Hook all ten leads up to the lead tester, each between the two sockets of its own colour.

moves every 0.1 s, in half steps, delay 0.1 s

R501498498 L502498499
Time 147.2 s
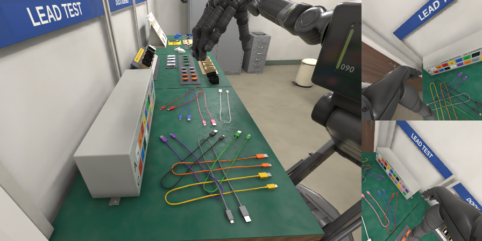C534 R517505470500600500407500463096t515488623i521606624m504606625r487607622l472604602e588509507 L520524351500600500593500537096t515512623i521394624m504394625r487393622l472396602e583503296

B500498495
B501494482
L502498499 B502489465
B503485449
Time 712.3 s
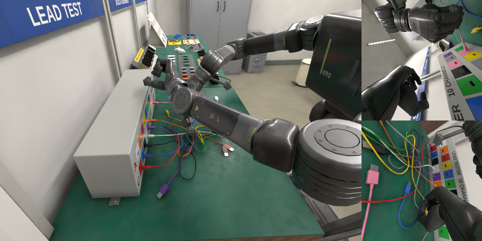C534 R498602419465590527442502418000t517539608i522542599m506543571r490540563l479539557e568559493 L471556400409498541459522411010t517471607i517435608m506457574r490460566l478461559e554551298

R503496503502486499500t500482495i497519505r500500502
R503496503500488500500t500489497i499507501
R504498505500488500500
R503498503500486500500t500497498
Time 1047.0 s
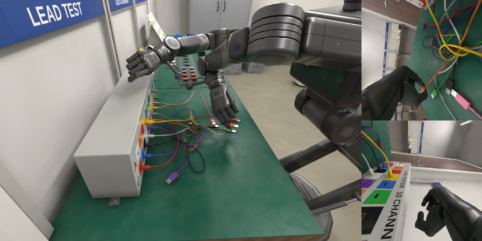C534 R454559395417542463521463410006t517531606i518562608m506543574r490540566l479539559e544546487 L540596385554583485526500597002t515465624i517441625m506455563r490457556l478458551e547518353

L496492474498532499500
L496492474498532499500
L497494476499532498500
L497494476499532498500
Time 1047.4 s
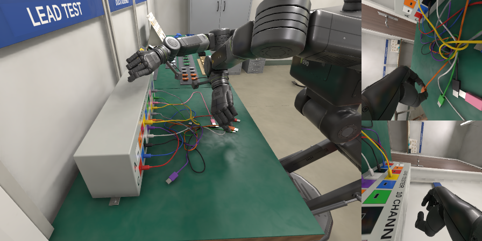C534 R454559395417542463521463410006t517531606i518562608m506543574r490540566l479539559e544546487 L539595380550582473546501589003t516466624i517441625m506455563r490457556l478458551e548515351

L496494474499532498500
L496494474498532499500
L497494476499532498500
L495492476499532498500
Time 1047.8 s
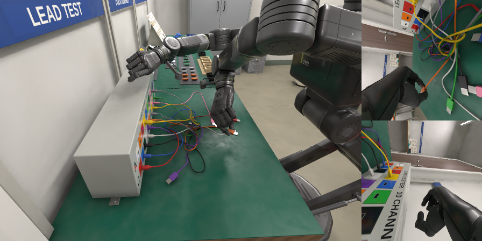C534 R454559395417542463521463410006t517531606i518562608m506543574r490540566l479539559e544547487 L538595374544581462565500576003t516466624i517441625m506455563r490457556l478458551e549512348

L493492477500530500500
L489492478498530501500
L487492477498532501500
L487492479498532501500e511476480
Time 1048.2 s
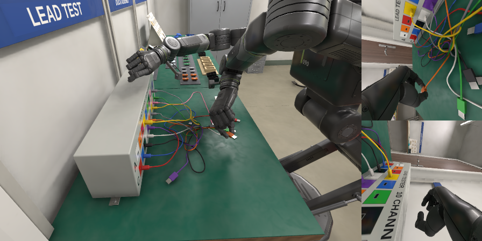C534 R454559395417542463521463410006t517531606i518562608m506543574r490540566l479539559e544547487 L536593370535581453580500560003t516466624i517441625m506455563r490457556l478458551e550509344

L487492479500532500500
L487490479500532500500t506473488
L487492479500532500500
L485492479498532501500
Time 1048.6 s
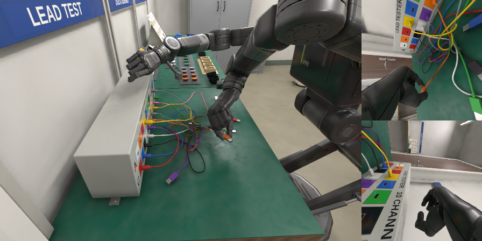C534 R454559395417542463521463410006t517531606i518562608m506543574r490540566l479539559e544547487 L532592365524580446591500541003t516466624i517441625m506455563r490457556l478458551e553505339

L485492479498532501500
L485490479498532501500t502473489
L487492479500530500500e516496457
L487492479500532500500e517506447
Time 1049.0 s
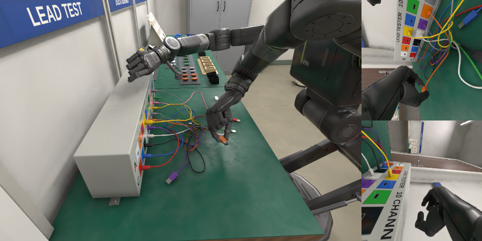C534 R454559395417542463521463410006t517531606i518562608m506543574r490540566l479539559e544547487 L528591361511580441598501520003t519466624i517441625m506455563r490457556l478458551e555502333

L487492479500532500500e519516438
L487490479498532501500t500473488e521524431
L487492479498532501500e525526430
L485492479500532500500e530526432
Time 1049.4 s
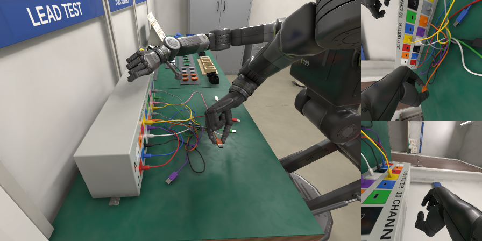C534 R454559395417542463521463410006t517531606i518562608m506543574r490540566l479539559e544546487 L525589356498579439600501498003t519466624i517441625m506455563r490457556l478458551e559504321

L485492479500530500500e534526431
L488492481500528500500e535528435
L492494486498524501500e529524450
L493494490498518501500e521520466
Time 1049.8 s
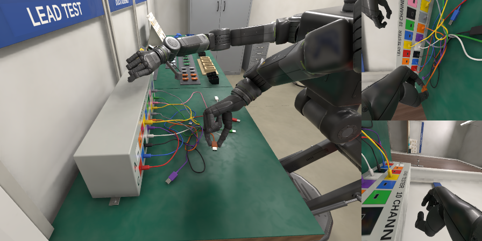C534 R454559394417542463521463410006t517531606i518562608m506543574r490540566l479539559e544547487 L521588352486579441597500477003t518465624i517441625m506455563r490457556l478458551e565509308

Le511514480
hold
hold
Lt500474489
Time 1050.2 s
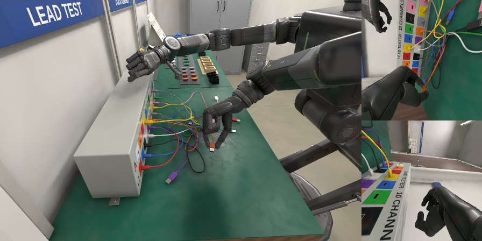C534 R454559394417542463521463410006t517531606i518562608m506543574r490540566l479539559e544547487 L520588351481579441595500469003t518465624i517441625m506455563r490457556l478458551e568512303

hold
hold
R504496480498500501500 L495496497500510500500t501473488i504528486e510510486
R506494458496498499500 L488492495500520500500e523520466
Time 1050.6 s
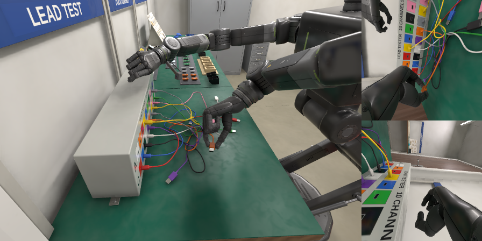C534 R454559394417542463521463410006t517531606i518562608m506543574r490540566l479539559e544547487 L520588351481579441595500470002t517465624i517441625m506455563r490457556l478458551e568512303

R507494433495496497500 L483490491500528500500e535520456
R506494423493496498500 L478490488500532500500
R508494422493498498500 L474490489502536499500e549522454
R507496433493498498500 L474490489502538501500e545522455
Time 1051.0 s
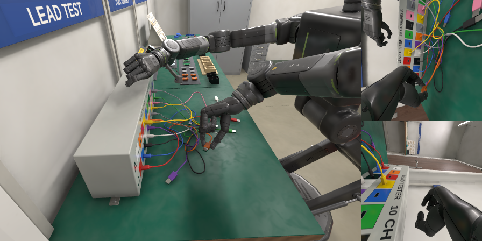C534 R455558383419542460523459412006t517531606i518562608m506543574r490540566l479539559e543548478 L516587349472579445589500454002t515465624i517441625m506455563r490457556l478458551e574515296

R506494450 L474490491500538500500e543514462
R506498465496498499500 L474488491500538500500
R504496484 L474488491500538500500
L474490491500538500500t504473488e536512473
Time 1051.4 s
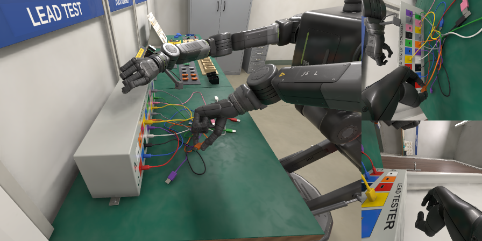C534 R456558371420542457523456413006t517531606i518562608m506543574r490540566l479539559e542549468 L510585348459579454574499433002t515465624i517441625m506455563r490457556l478458551e583518289

L474488491500538500500e530512481
L474490491500538500500e523506487
L473490494501538502500e513498494
L472494498501538502500e502496501
